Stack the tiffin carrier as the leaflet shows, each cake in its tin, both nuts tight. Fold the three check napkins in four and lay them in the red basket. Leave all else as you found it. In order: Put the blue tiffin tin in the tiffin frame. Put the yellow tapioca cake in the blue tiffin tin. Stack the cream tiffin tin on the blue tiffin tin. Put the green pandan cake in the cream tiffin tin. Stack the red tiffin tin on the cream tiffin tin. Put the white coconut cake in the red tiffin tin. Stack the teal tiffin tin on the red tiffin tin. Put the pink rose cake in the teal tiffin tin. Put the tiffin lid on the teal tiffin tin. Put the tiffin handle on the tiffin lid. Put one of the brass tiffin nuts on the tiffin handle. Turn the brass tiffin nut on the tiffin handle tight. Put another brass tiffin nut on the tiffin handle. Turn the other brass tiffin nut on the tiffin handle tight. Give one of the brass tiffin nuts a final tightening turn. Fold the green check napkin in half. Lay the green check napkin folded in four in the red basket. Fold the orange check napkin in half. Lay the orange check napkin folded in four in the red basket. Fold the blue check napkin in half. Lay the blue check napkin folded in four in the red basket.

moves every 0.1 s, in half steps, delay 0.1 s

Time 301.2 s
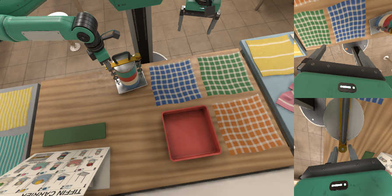C569 R442636345501600500568499427035e349579353 L541612366500600500403500523110e628575395

R500498502500396500500
R500498502500426500500
R500500504500466500500
R500498502500492500500
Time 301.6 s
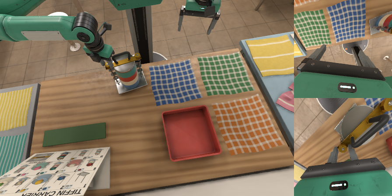C569 R442637345500600500596500471035e349578352 L541612366500600500403500523110e628575395

hold
R500498502500500500496
hold
R500498502500500500496
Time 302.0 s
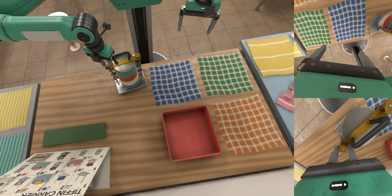C569 R442636345500600500596500472031e350578352 L541612366500600500403500523110e628575395

hold
R500498502498502500496
hold
hold
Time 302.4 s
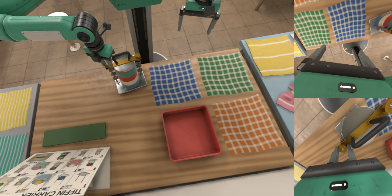C569 R442636345500600500596500471028e349578352 L541612366500600500403500523110e628575395

R500498502500530500500
R500498502500570500500e502496498
R500498502500596500500
R500498502500604500500
